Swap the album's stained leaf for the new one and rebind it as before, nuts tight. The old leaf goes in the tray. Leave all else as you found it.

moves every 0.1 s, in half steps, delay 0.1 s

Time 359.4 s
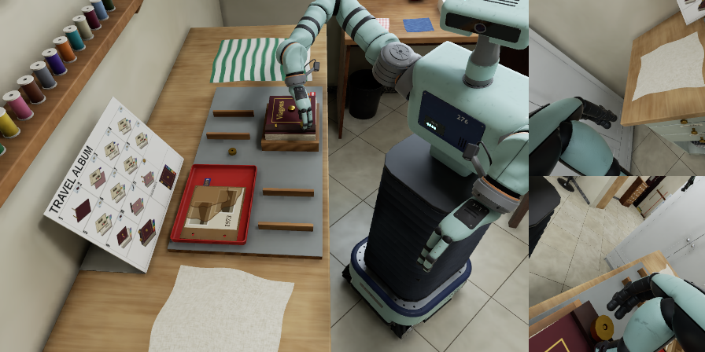C549 R516693474500600500518500402036t510514604i520562605m505563606e549639557 L567649333500600500583500556081t513510603i518411604m503410605e652635327

R432476496500498500500i500501500
R416490497t502500500
R410498495
R409498494
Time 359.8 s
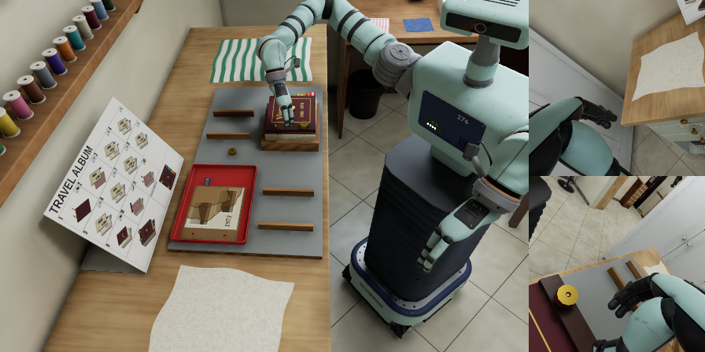C549 R497689473501600500520500402036t512514604i520563605m505564606e538640550 L567649333500600500583500556081t513510603i518411604m503410605e652635327

R409498497500500503500
R409500497
R407500496500498503500
R407500496
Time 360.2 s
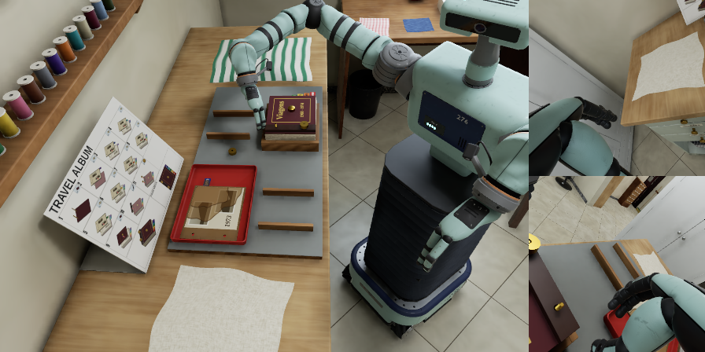C549 R476690472501600500521499402037t513514604i520564605m505564606e526642538 L567649333500600500583500556081t513510603i518411604m503410605e652635327

R413514495500496503500
R426536494500490503500
R446556493500482503500
R470570494502478504500
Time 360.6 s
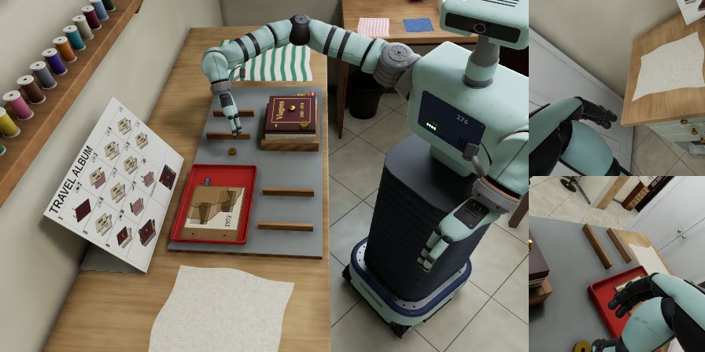C549 R461695471501600499527499404037t513514604i520564605m505564606e518646527 L567649333500600500583500556081t513510603i518411604m503410605e652635327

R486566495502480504500
R495548497502484501500
R500526497502490501500
R502510501
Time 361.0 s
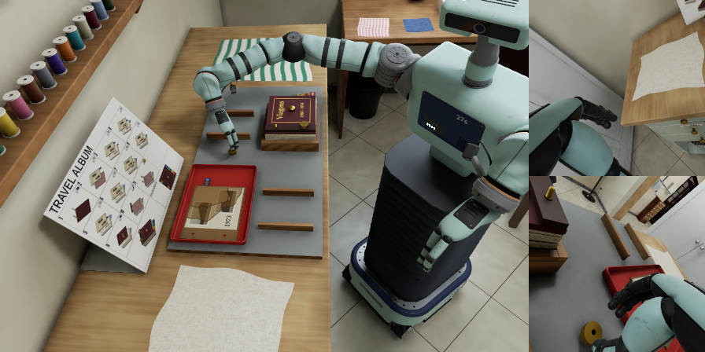C549 R457708469501600500540500409037t513514604i520564605m505564606e512654516 L567649333500600500583500556081t513510603i518411604m503410605e652635327

hold
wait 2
R503496500
hold
R504496498
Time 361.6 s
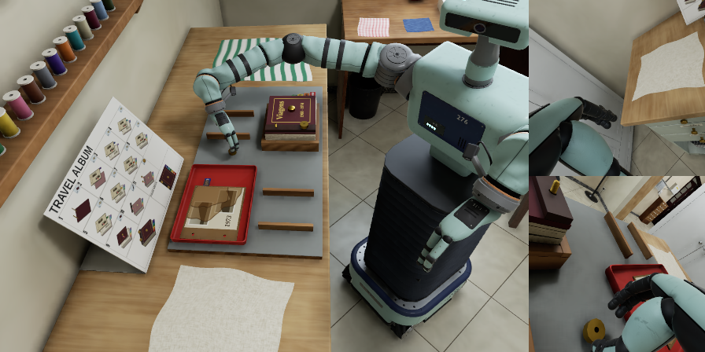C549 R457709469500600500541500409037t513514604i520564605m505564606e512655515 L567649333500600500583500556081t513510603i518411604m503410605e652635327

hold
hold
hold
R504512501
R504528501e497510490
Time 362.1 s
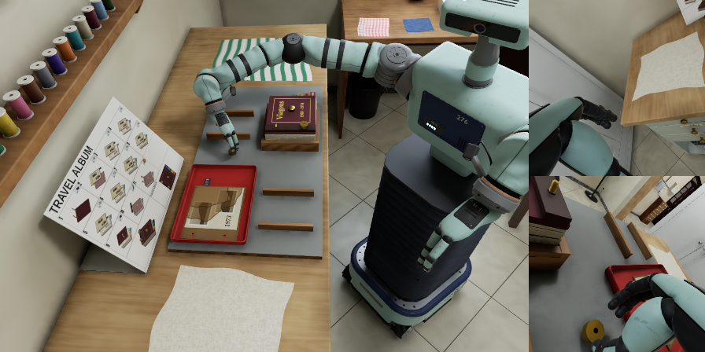C549 R457710469500600500541500409037t513514604i520564605m505564606e512656515 L567649333500600500583500556081t513510603i518411604m503410605e652635327

R504532501
R503526500
R503514500
hold
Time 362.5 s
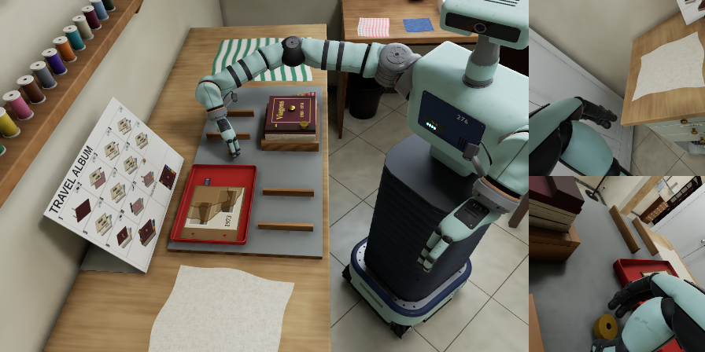C549 R457717469500600500541500409037t513514604i520564605m505564606e512658514 L567649333500600500583500556081t513510603i518411604m503410605e652635327

hold
hold
Rt500505500i500496500m500494499
hold
Ri500496500
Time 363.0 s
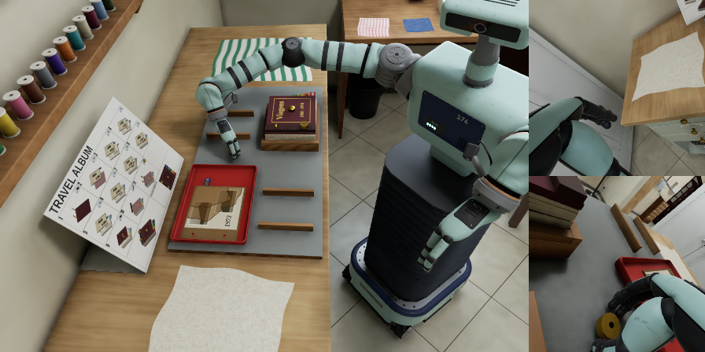C549 R457717469500600500541500409032t513516604i520562605m505561605e512658515 L567649333500600500583500556081t513510603i518411604m503410605e652635327

Rt500504500i500496500m500496500
Ri500496500m500496500
Rt500503500i500496500m500496500
Rt500504500i500496500m500496500
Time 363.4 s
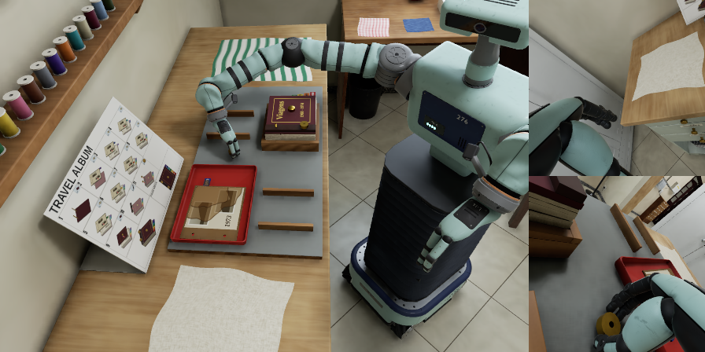C549 R457717469500600500541500409023t513520604i520557605m505556605e512658515 L567649333500600500583500556081t513510603i518411604m503410605e652635327

Rt500499500i500496500m500501500
Ri500496500
Rt500506499i499499500m500497499
Rt501516496i499496498m500492497
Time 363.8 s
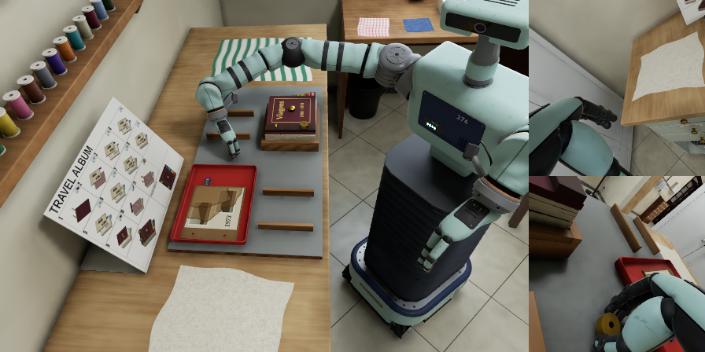C549 R457717469500600500541500409023t513519604i520554605m505556605e512658515 L567649333500600500583500556081t513510603i518411604m503410605e652635327

Rt501516496i499496498m500493498
R504486501497498500500t501516496i499494498m500493498
R504470501497494500500t501516495i499493498m499492497
R503446500500490500500t501517495i499492498m499490496
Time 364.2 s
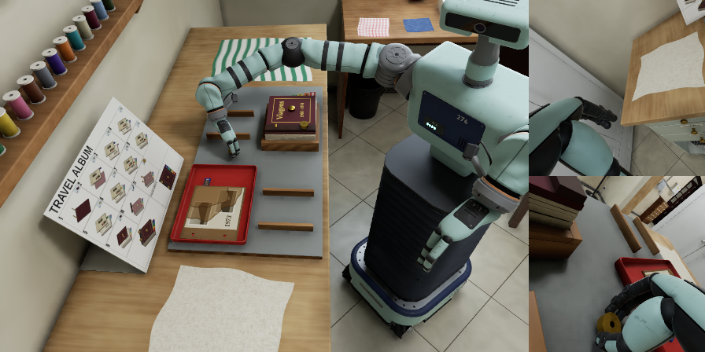C549 R458715469500600499542499409019t513523604i520554605m506555605e512656515 L567649333500600500583500556081t513510603i518411604m503410605e652635327

R503422500500486500500
R507408500500476500500t501518494i499491497m500489496
R516404502503464500500t502520493i498490497
R526422501503446500500t502523492i498489497m500488495
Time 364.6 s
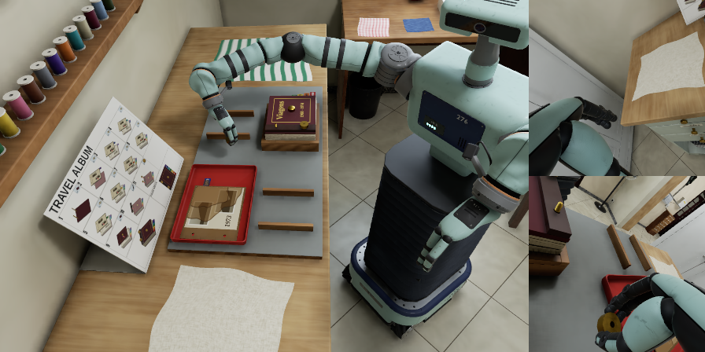C549 R458698469500600499556500417018t513523604i520553605m505554605e511649509 L567649333500600500583500556081t513510603i518411604m503410605e652635327

R539454503500428500500
R548478502500418500500
R551490504501412498500
R550494506501412498500
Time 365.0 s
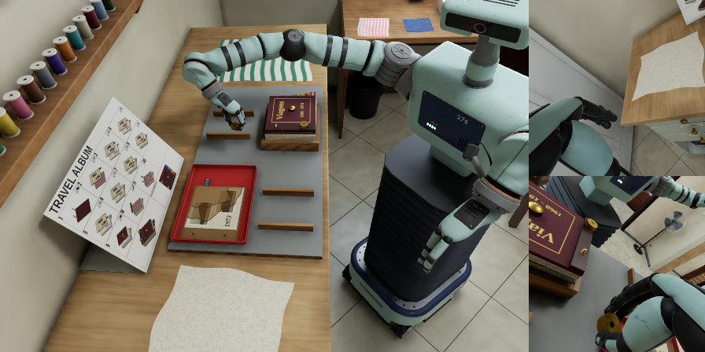C549 R466689470499600499591500459018t513523604i520553605m506554605e511643502 L567649333500600500583500556081t513510603i518411604m503410605e652635327

R551494504503412500500
R553494505503412500500
R550494506501412498500
R544494507501414498500
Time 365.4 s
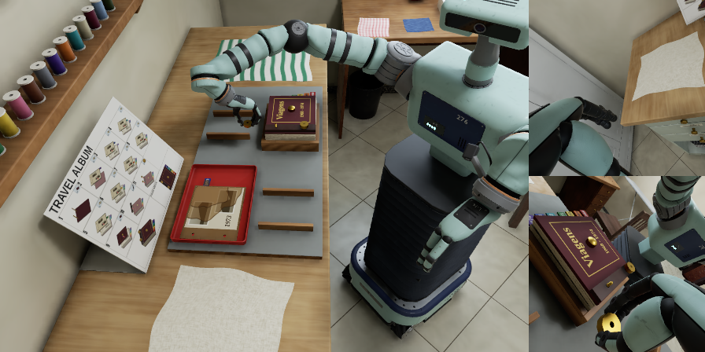C549 R475689471499600500599501516018t513523604i520553605m506554605e513636502 L567649333500600500583500556081t513510603i518411604m503410605e652635327

R536496508500414500500
R529498508500412500500
R524498507503412500500
R521498508503414500500
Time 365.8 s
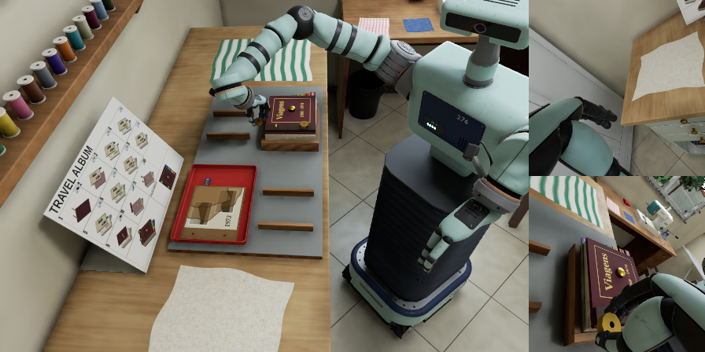C549 R482688472499600499567501574018t513523604i520553605m506554605e517628504 L567649333500600500583500556081t513510603i518411604m503410605e652635327

R521498508500414500500
R521496508500414500500
R521496508500416500500
R521498508500416500500
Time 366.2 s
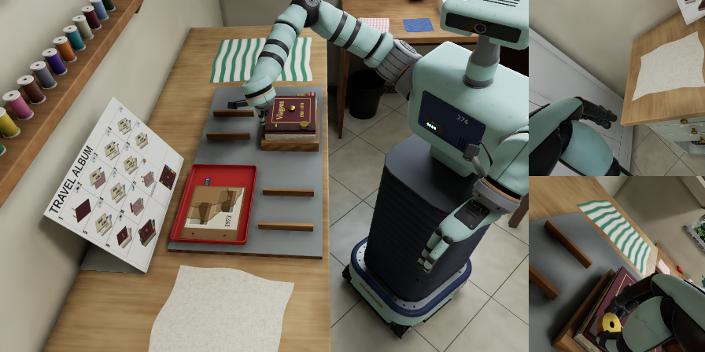C549 R487688474499600500498500600018t513523604i520553605m506554605e523621513 L567649333500600500583500556081t513510603i518411604m503410605e652635327

R521498508501416498500
R521498508501416498500e518514564
R520498507498416499500
R519498508498418499500
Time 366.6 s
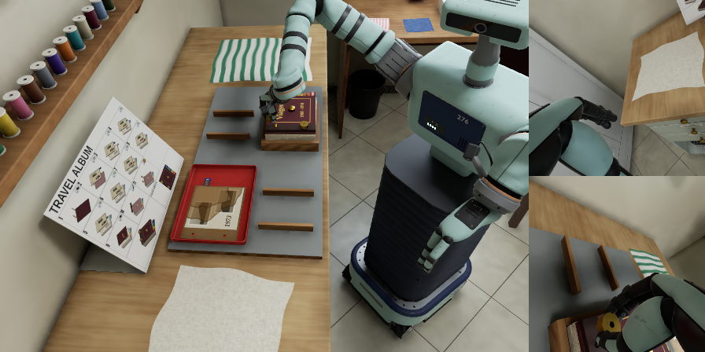C549 R491689475500600500436500577018t513523604i520553605m506554605e528623527 L567649333500600500583500556081t513510603i518411604m503410605e652635327

R519498508500424500500
R515506506500442500500e520542558
R509516504500470500500e507532532
R503516502500488500500e500514510
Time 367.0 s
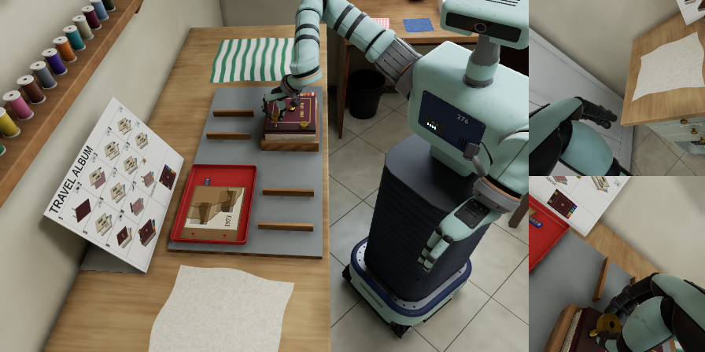C549 R494689476500600500408500539018t513523604i520553605m506554605e532629538 L567649333500600500583500556081t513510603i518411604m503410605e652635327

Re499502502
R502498501498500499500
R503496502
hold
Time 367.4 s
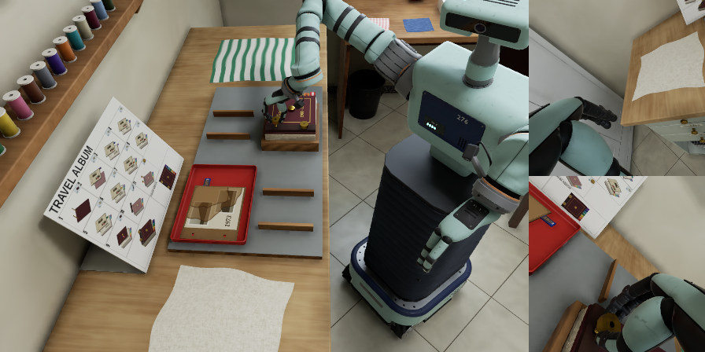C549 R495692476500600500406500534018t513523604i520553605m506554605e532632540 L567649333500600500583500556081t513510603i518411604m503410605e652635327

hold
hold
hold
hold
hold
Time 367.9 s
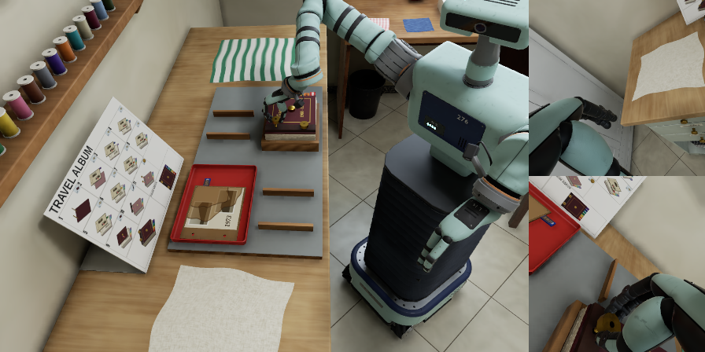C549 R495692476500600500406501534018t513523604i520553605m506554605e532632540 L567649333500600500583500556081t513510603i518411604m503410605e652635327

hold
R500502503
R498506503i499490496m498487494
R498504503
R502504501
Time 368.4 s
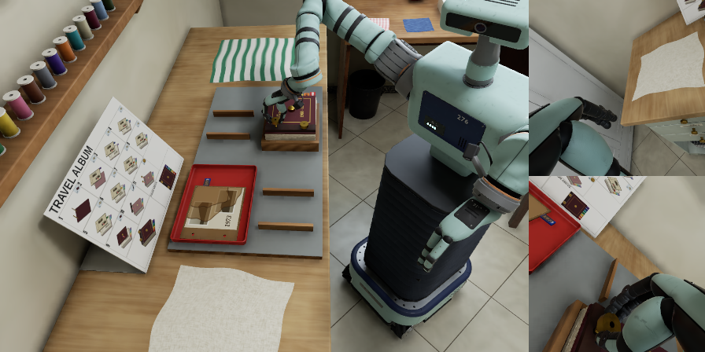C549 R494693477500600500406500534017t513523604i521552605m504554605e532632540 L567649333500600500583500556081t513510603i518411604m503410605e652635327

R502504501
R502504501
hold
hold
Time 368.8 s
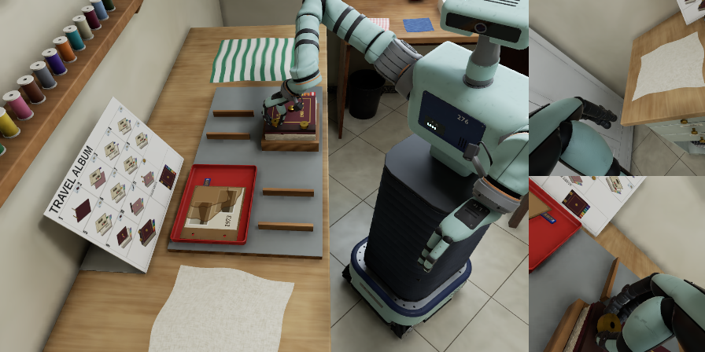C549 R494695476500600500406500534017t513523604i521552605m504554605e532632540 L567649333500600500583500556081t513510603i518411604m503410605e652635327

hold
R503500502500500503500
R503502502
R502504501
R502504501500506500500
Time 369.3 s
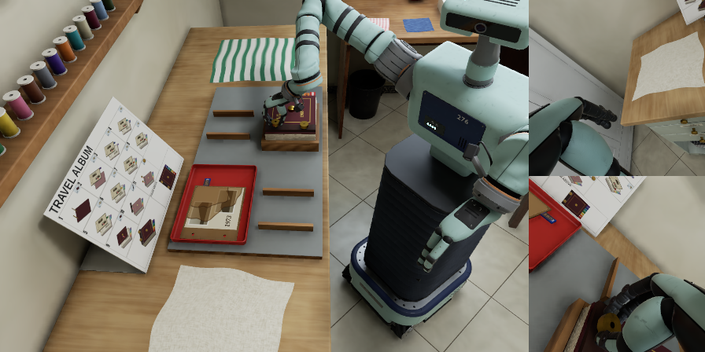C549 R494695476499600500406499534017t513523604i521552605m504554605e532632540 L567649333500600500583500556081t513510603i518411604m503410605e652635327

R502502501500526500500
R503500502500550500500
R503500502500578500500e468468428
R503500502500602500500
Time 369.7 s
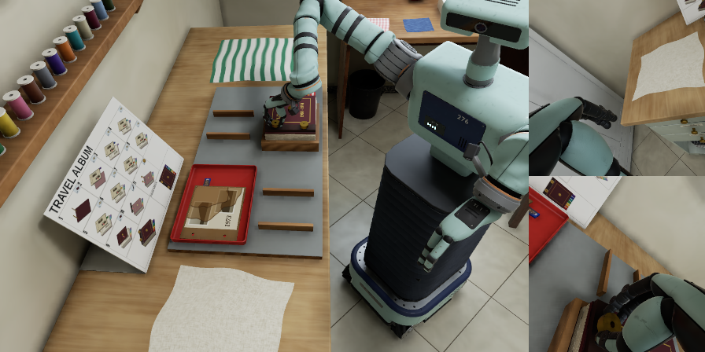C549 R494696476499600500419500559017t514523604i521552605m504554605e527628530 L567649333500600500583500556081t513510603i518411604m503410605e652635327

R503498502500614500500
R503500502500616500500
R506500502500616500500
R506500502500616500500
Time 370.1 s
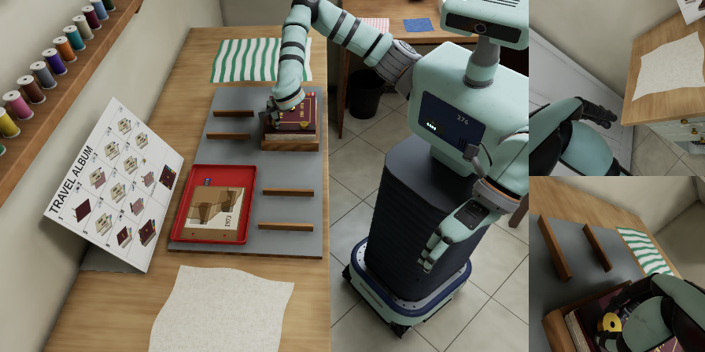C549 R494696477499600500491500600017t514523604i521552605m504554605e521627517 L567649333500600500583500556081t513510603i518411604m503410605e652635327

R506500499500614500500
R506500499500614500500
R506500499498616499500
R504500498498616499500t500522492i497490497m501489496
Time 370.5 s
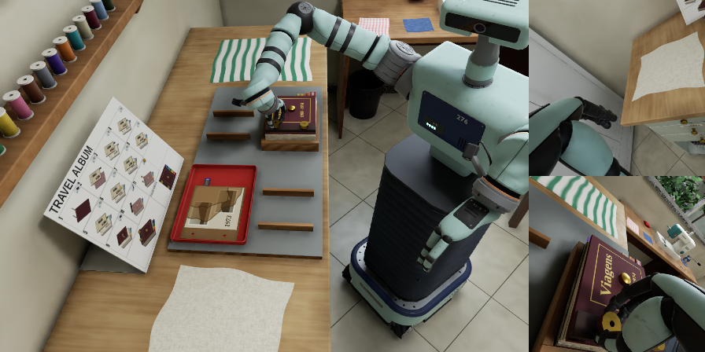C549 R494696477499600500571501570017t515523604i521553605m504553604e518635518 L567649333500600500583500556081t513510603i518411604m503410605e652635327

R504500498498616499500
R504500498499616502500
R502500497499614502500e525520562
R502500497497614500500
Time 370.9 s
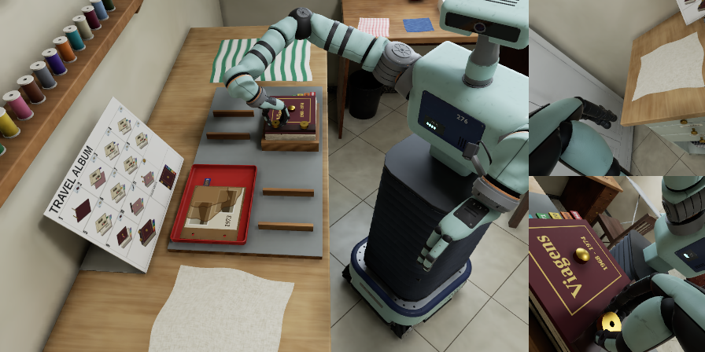C549 R494696477499600501599502489017t515523604i520553605m506554605e521641530 L567649333500600500583500556081t513510603i518411604m503410605e652635327

R501500496497616500500t499523492
R500500497497616500500
R498500499497616500500
R498500499497616500500
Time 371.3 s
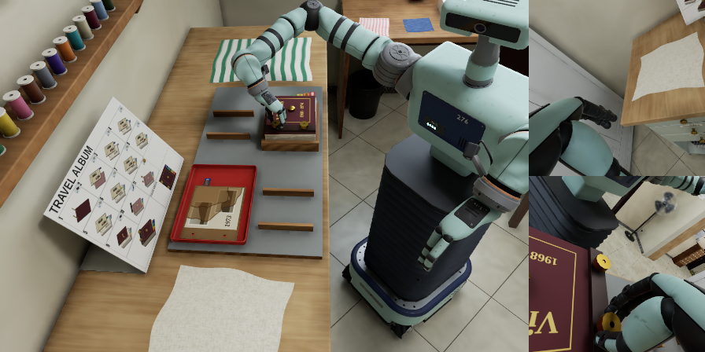C549 R495696476499600501564502423017t514523604i520553605m506553605e529642542 L567649333500600500583500556081t513510603i518411604m503410605e652635327

R497500500497616500500
R497500500496608502500
R498498499494568501500
hold
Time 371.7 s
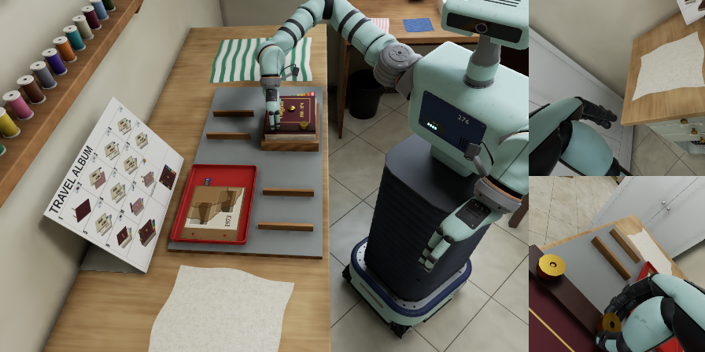C549 R494696476499600501478501403017t513522604i520552605m506553605e544639554 L567649333500600500583500556081t513510603i518411604m503410605e652635327

hold
hold
hold
R502498501500500500500
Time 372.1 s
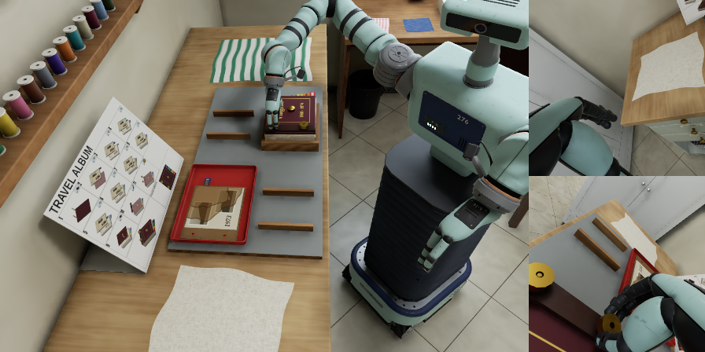C549 R494696476500600500473500404017t512523604i520552605m506554605e544639554 L567649333500600500583500556081t513510603i518411604m503410605e652635327

hold
hold
hold
R502496501
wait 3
R500500500t501520493i499493497m499490495
R499500502500498500500t500509498i500497499m500496498
R499500502500494500500t500499500i500501500m500501500
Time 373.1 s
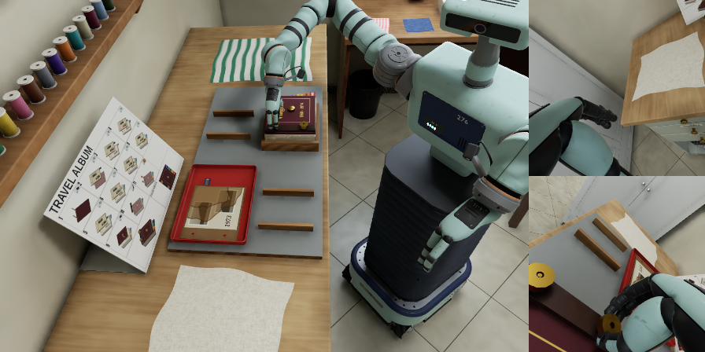C549 R494696476500600500473500404018t512522604i520552605m505554605e544639554 L567649333500600500583500556081t513510603i518411604m503410605e652635327

R500500500500490500500
R500500500500480500500t500498500i499502500m500502500
R502500501500464500500t499498500i500502500m500502500
R502498501502436501500t499497500i500505500m500505500
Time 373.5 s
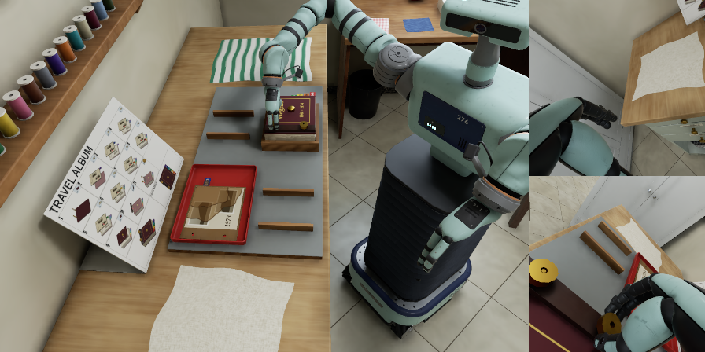C549 R494696476500600500483500402022t513520605i520554605m505555605e543639553 L567649333500600500583500556081t513510603i518411604m503410605e652635327

R502498501502408501500t499494499i500508500m500507500
R502498501500396500500t500496500i500507500
R503496500500396500500
R503496500502396501500
